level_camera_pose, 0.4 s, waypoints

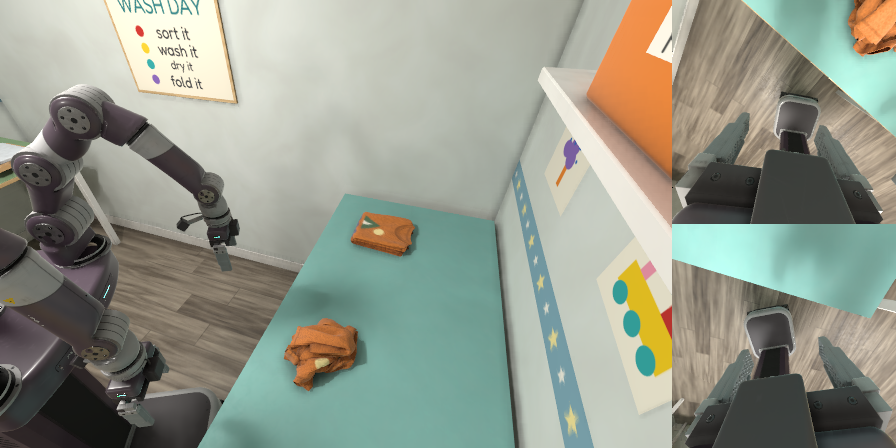R -385 684 284, 0 100 0, 13 0 -99, 94. L -313 632 649, 0 100 0, 13 0 -99, 94. Base. Camera 1662, 0 63 78, 100 0 0
R404671321500600500513500401094 L422658412500600500513500401094 B500500500

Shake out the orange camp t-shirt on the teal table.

B554583443
